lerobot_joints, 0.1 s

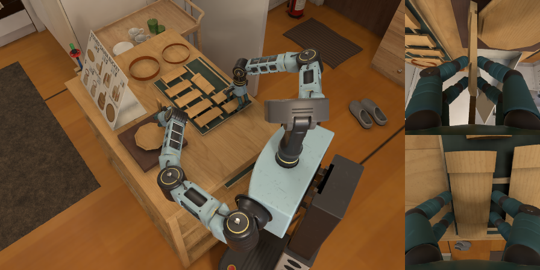R joints 86 75 -110 89 -86 63 -147, 450 -438 33, 3 8 -100, 93 -36 0, 54, tips 19 -37 131, 19 34 131, -19 34 131, -19 -37 131. L joints 78 -3 -91 58 -134 50 146, 650 -121 141, 64 -29 -71, 35 94 -6, 7, tips 19 11 130, 19 -12 131, -19 -10 131, -19 11 131. Torso joints 766. Base. Camera -45 533 1328, 34 -46 -82, -84 -54 -5
{"right_j1.pos": 85.8, "right_j2.pos": 75.2, "right_j3.pos": -109.9, "right_j4.pos": 89.0, "right_j5.pos": -86.3, "right_j6.pos": 63.2, "right_j7.pos": -146.8, "right_grip.pos": 49, "right_thumb_x.pos": 18.7, "right_thumb_y.pos": -36.5, "right_thumb_z.pos": 130.8, "right_index_x.pos": 18.6, "right_index_y.pos": 34.1, "right_index_z.pos": 131.3, "right_middle_x.pos": -18.6, "right_middle_y.pos": 34.1, "right_middle_z.pos": 131.3, "right_ring_x.pos": -18.6, "right_ring_y.pos": -36.9, "right_ring_z.pos": 131.0, "left_j1.pos": 78.0, "left_j2.pos": -2.7, "left_j3.pos": -90.7, "left_j4.pos": 58.0, "left_j5.pos": -133.9, "left_j6.pos": 50.5, "left_j7.pos": 146.3, "left_grip.pos": 6, "left_thumb_x.pos": 18.5, "left_thumb_y.pos": 10.8, "left_thumb_z.pos": 130.4, "left_index_x.pos": 18.6, "left_index_y.pos": -12.0, "left_index_z.pos": 130.6, "left_middle_x.pos": -18.6, "left_middle_y.pos": -10.2, "left_middle_z.pos": 130.6, "left_ring_x.pos": -18.6, "left_ring_y.pos": 10.8, "left_ring_z.pos": 130.5, "t1.pos": 766.3, "forward.pos": 0.0, "left.pos": 0.0, "turn_left.pos": 0.0}

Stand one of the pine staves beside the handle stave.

{"right_j1.pos": 85.8, "right_j2.pos": 75.3, "right_j3.pos": -109.9, "right_j4.pos": 89.1, "right_j5.pos": -86.3, "right_j6.pos": 63.2, "right_j7.pos": -146.7, "right_grip.pos": 47, "right_thumb_x.pos": 18.7, "right_thumb_y.pos": -34.7, "right_thumb_z.pos": 130.8, "right_index_x.pos": 18.6, "right_index_y.pos": 33.8, "right_index_z.pos": 131.2, "right_middle_x.pos": -18.6, "right_middle_y.pos": 30.1, "right_middle_z.pos": 131.3, "right_ring_x.pos": -18.6, "right_ring_y.pos": -31.9, "right_ring_z.pos": 131.0, "left_j1.pos": 78.1, "left_j2.pos": -2.3, "left_j3.pos": -90.5, "left_j4.pos": 58.2, "left_j5.pos": -133.6, "left_j6.pos": 50.5, "left_j7.pos": 145.9, "left_grip.pos": 0, "left_thumb_x.pos": 18.6, "left_thumb_y.pos": -4.2, "left_thumb_z.pos": 123.1, "left_index_x.pos": 18.6, "left_index_y.pos": 12.9, "left_index_z.pos": 116.7, "left_middle_x.pos": -18.6, "left_middle_y.pos": 10.8, "left_middle_z.pos": 119.5, "left_ring_x.pos": -18.6, "left_ring_y.pos": -11.2, "left_ring_z.pos": 119.5, "t1.pos": 766.2, "forward.pos": 0.0, "left.pos": 0.0, "turn_left.pos": 0.0}
